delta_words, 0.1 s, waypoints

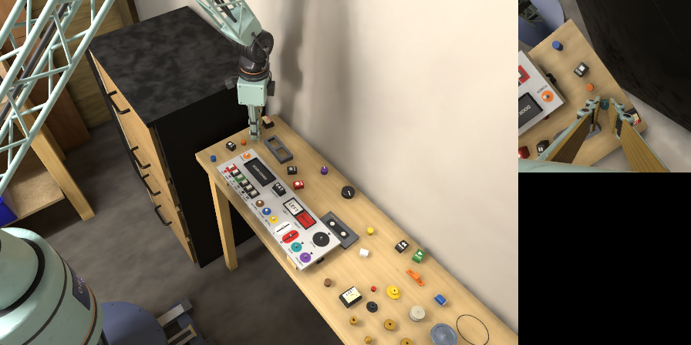R -30 921 930, 0 100 0, 16 0 99, 20. Base. Camera 947, -2 78 63, 100 2 0

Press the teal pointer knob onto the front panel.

R right 8 up 53 near 33 cw 15 close 9 B500500500
